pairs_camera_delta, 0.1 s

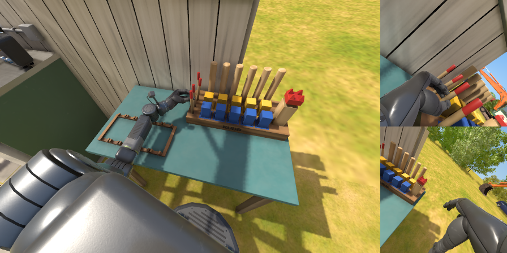R 495 74 260, 8 45 89, 26 -87 42, 96, tips 15 -12 123, 23 106 124, 6 106 125, -10 40 67, -21 39 60. L 12 -153 716, 100 2 -7, -6 81 -59, 8, tips 15 -33 125, 24 -56 125, 7 -56 126, -10 -43 56, -22 -42 51. Base. Head 31 50. Camera 602, -3 -60 -80

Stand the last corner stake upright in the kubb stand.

R: position x=+0 y=+0 z=+0 rotation rx=-0.1 ry=+0.0 rz=+0.0 thumb thumb_x=+0 thumb_y=+0 thumb_z=+0 index index_x=-1 index_y=+0 index_z=+0 middle middle_x=-1 middle_y=+0 middle_z=+0 ring ring_x=+0 ring_y=+0 ring_z=+0 little little_x=+0 little_y=+0 little_z=+0 | L: position x=+0 y=+0 z=+0 grip=+1 thumb thumb_x=+0 thumb_y=+1 thumb_z=+0 index index_x=+0 index_y=-1 index_z=+0 middle middle_x=+0 middle_y=-1 middle_z=+0 ring ring_x=+0 ring_y=+0 ring_z=-1 little little_x=+1 little_y=+0 little_z=+0 | base forward=+0 left=+0 turn_left=+0.0
